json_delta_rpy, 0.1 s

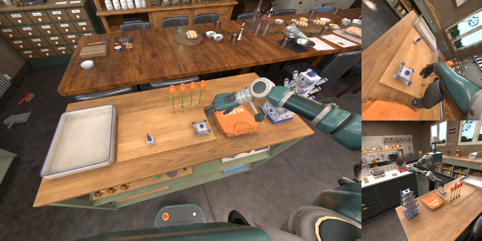R 516 -213 145, 30 6 -95, 1 100 6, 68, tips 15 6 125, 24 88 126, 6 88 125, -10 40 66, -21 39 60. Base. Camera 126 -11 642, 59 -4 -81, -7 -100 0

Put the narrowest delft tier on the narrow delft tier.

{"arm": {"position": {"x": -2.8, "y": 17.0, "z": -11.0}, "rotation": {"roll": 0.1, "pitch": 0.1, "yaw": 3.3}}}
